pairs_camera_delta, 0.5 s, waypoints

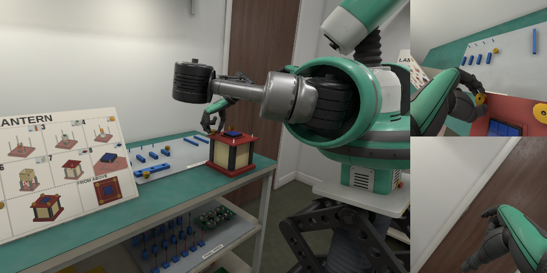R 396 -289 1245, -43 56 71, -45 -81 37, 72, tips 16 -12 123, 15 106 123, 6 44 74, -10 40 66, -21 39 59. L 35 -26 936, -2 95 31, 98 8 -17, 21, tips 15 -28 125, 24 -64 126, 7 -65 126, -10 -40 66, -21 -39 59. Base. Camera 416, 4 -95 -30

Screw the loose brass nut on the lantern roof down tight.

R: position x=+0 y=+0 z=-1 rotation rx=+0.0 ry=-0.1 rz=+0.0 grip=-1 thumb thumb_x=+0 thumb_y=+1 thumb_z=+0 index index_x=+0 index_y=-1 index_z=+1 middle middle_x=+0 middle_y=+0 middle_z=+0 little little_x=+0 little_y=+0 little_z=+0 | L: position x=+0 y=-1 z=-1 rotation rx=-1.6 ry=+31.9 rz=+10.3 grip=-18 thumb thumb_x=+1 thumb_y=-15 thumb_z=-4 index index_x=-1 index_y=+8 index_z=-3 middle middle_x=-1 middle_y=+8 middle_z=-3 ring ring_x=+0 ring_y=+0 ring_z=-3 little little_x=+0 little_y=+0 little_z=-2 | base forward=+0 left=+0 turn_left=+0.0
